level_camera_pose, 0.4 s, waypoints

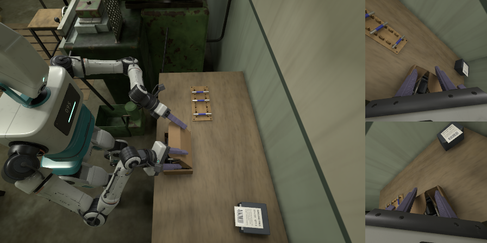R -6 792 271, 68 71 22, -41 60 -69, 60. L -10 793 450, 69 70 -18, 45 -60 -66, 60. Base. Camera 965, 0 86 51, 100 0 0
R499698318568571522459560431060 L497698362569570482545440434060 B500500500

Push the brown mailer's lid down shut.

R491703320570568521474553419060 L490704360571568483531447421060
